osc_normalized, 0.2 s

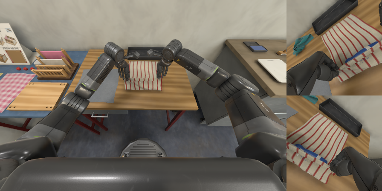R 554 -105 877, -31 9 -95, 95 0 -32, 0, tips 15 39 125, 21 49 125, 4 48 126, -12 46 121, -27 49 109. L 543 107 873, -31 -7 -95, -95 -1 31, 0, tips 15 -37 125, 22 -50 126, 4 -48 126, -13 -47 122, -28 -49 109. Base. Head 0 54. Camera 90 0 1358, 54 0 -84, 0 -100 0

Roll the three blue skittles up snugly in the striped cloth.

[0.006, 0.000, -0.037, 0.000, 0.026, 0.000, 1.00, 0.000, 0.000, 0.000, 0.000, 0.000, 0.000, 0.000, 0.000, 0.000, 0.000, 0.000, 0.000, 0.000, 0.000, 0.000, 0.010, -0.002, -0.017, -0.001, 0.026, 0.001, 1.00, 0.000, 0.000, 0.000, 0.000, 0.000, 0.000, 0.000, 0.000, 0.000, 0.000, 0.000, 0.000, 0.000, 0.000, 0.000, 0.000, 0.000, 0.000, 0.000, 0.000]
